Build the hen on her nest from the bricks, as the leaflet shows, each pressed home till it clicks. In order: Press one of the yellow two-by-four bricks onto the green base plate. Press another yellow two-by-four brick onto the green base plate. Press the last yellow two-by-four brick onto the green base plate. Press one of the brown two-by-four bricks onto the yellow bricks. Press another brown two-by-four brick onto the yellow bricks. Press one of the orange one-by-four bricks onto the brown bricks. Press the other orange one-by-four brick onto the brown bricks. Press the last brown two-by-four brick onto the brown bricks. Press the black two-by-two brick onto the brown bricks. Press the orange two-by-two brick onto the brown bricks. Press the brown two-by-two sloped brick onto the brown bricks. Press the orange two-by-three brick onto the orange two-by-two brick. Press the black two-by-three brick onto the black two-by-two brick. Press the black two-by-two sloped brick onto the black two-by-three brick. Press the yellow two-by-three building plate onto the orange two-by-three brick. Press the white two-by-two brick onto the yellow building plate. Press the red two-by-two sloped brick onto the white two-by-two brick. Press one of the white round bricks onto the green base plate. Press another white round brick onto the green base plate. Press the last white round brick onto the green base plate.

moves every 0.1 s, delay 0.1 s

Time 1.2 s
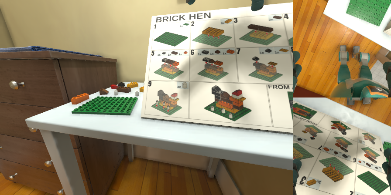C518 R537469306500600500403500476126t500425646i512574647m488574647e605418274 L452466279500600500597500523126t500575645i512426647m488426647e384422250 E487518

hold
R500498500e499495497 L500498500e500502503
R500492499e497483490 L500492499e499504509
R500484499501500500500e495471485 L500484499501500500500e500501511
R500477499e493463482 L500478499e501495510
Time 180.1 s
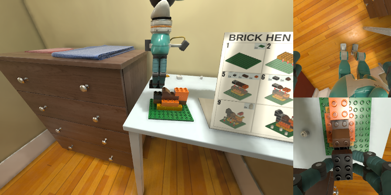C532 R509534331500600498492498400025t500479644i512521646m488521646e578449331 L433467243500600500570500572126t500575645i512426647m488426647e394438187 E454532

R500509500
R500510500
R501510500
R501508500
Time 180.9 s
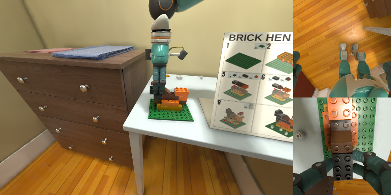C532 R509541332500600498493498400025t500479644i512521646m488521646e576452332 L433467243500600500570500572126t500575645i512426647m488426647e394438187 E454532

R501506499
R501509498
R501511498500500500500
R502511498
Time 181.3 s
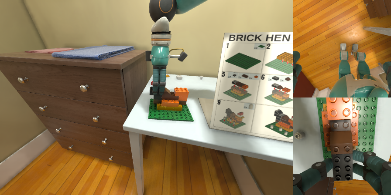C532 R509542332500600499493499400025t500479644i512521646m488521646e576452333 L433467243500600500570500572126t500575645i512426647m488426647e393438187 E454532

R502512497
R502513497
hold
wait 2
R501506499
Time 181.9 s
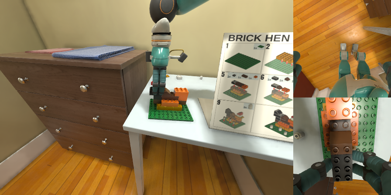C532 R509542332499600499493499400025t500479644i512521645m488520645e576452333 L433467243500600500570500572126t500575645i512426647m488426647e393439187 E454532

R501500500t500522491i500482494m500482494
R500500500t500508498i500494499m500494499
R500500500t500499500i500500499m500501500
Rt500498500i500501500m500501500
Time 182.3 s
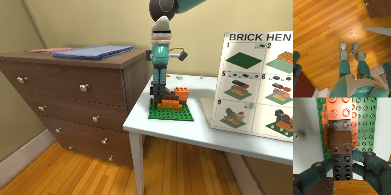C532 R509541331500600498493498400026t500478644i512521646m488521646e577452332 L433467243500600500570500572126t500575645i512426647m488426647e393438187 E454532

Rt500497499i500502499m500502499
Rt500497500i500503500m500503500
Rm500503500
R500500500i500503500m500503500
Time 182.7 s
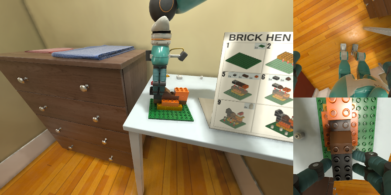C532 R509541332500600498493498400032t500475644i512524646m488524646e577452332 L433467243500600500570500572126t500575645i512426647m488426647e394438187 E454532

Rt500498500m500503500
Rt500498501i500502501
Rt500498501i500502501m500502501
hold
Rt500499500
R500499500
R500490500
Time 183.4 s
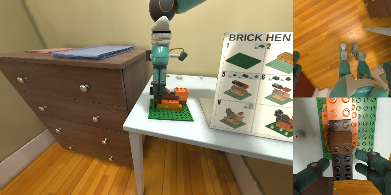C532 R509541332500600498493498400040t500471645i512528647m488528647e577452332 L433467243500600500570500572126t500575645i512426647m488426647e394438187 E454532

R500480500
R500476500
R500480500
R500489500
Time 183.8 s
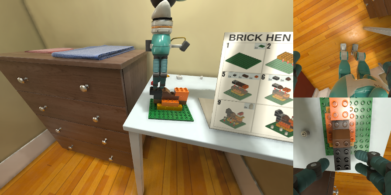C532 R509533332500600498493498400040t500471645i512528647m488528647e578449331 L433467243500600500570500572126t500575645i512426647m488426647e393438187 E454532

R500496500
hold
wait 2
B501497499
B501493496
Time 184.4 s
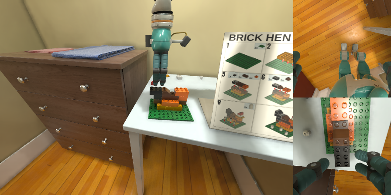C532 R509531332500600498493498400040t500471645i512528647m488528647e579448331 L433467243500600500570500572126t500575645i512426647m488426647e393438187 E454532

B502488493
B503482490
B505477488
B505474486
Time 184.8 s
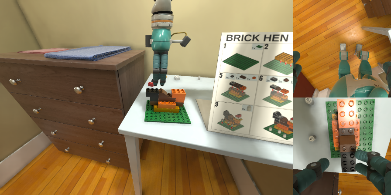C532 R509531332500600498493498400040t500471645i512528647m488528647e579449331 L433467243500600500570500572126t500575645i512426647m488426647e394438187 E454532

B506470484
B506468483
B506465481
B506464480
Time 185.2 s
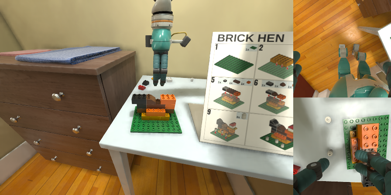C532 R509531332500600498493498400040t500471645i512528647m488528647e579448331 L433467243500600500570500572126t500575645i512426647m488426647e394438187 E454532

B507463480
B507463480
B507463480
B506465481
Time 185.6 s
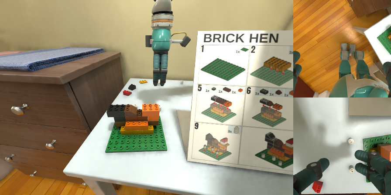C532 R509531331500600498493498400040t500471645i512528647m488528647e581448332 L433467243500600500570500572126t500575645i512426647m488426647e394438190 E454532

B506467482
B506469483
B505473485
B504477488
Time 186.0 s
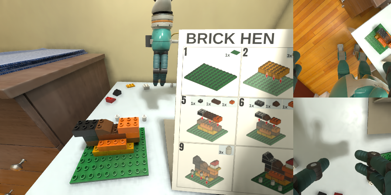C532 R509531332500600498493498400040t500471645i512528647m488528647e579448331 L433467243500600500570500572126t500575645i512426647m488426647e393438187 E454532

B503482490
B503487493
B502492496
hold
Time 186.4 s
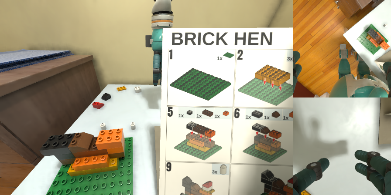C532 R509532331500600498493498400040t500471645i512528647m488528647e579448331 L433467243500600500570500572126t500575645i512426647m488426647e393438187 E454532

hold
hold
hold
hold
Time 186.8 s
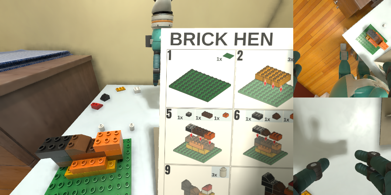C532 R509531332500600498493498400040t500471645i512528647m488528647e579449331 L433467243500600500570500572126t500575645i512426647m488426647e394438187 E454532

hold
hold
hold
E508505
E531517
